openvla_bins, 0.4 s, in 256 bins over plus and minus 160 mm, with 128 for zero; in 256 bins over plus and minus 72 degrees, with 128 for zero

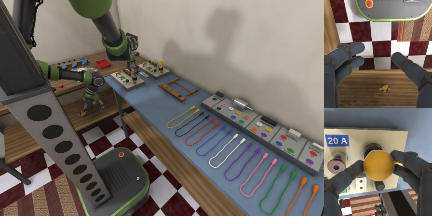R -211 -265 1113, 17 84 52, 72 25 -64, 36, tips 0 -27 145, 12 26 147, -12 27 147. L -450 21 1011, 0 76 65, -84 35 -41, 40, tips 0 29 145, 12 -28 147, -12 -28 146. Base. Camera 1413, 0 -76 -65

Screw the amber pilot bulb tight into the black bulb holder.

128 127 128 128 157 153 43 128 128 128 128 128 128 128 128 128 128 128 128 128 128 128 81 128 128 128 128 128 128 128 128 128 128 128 128
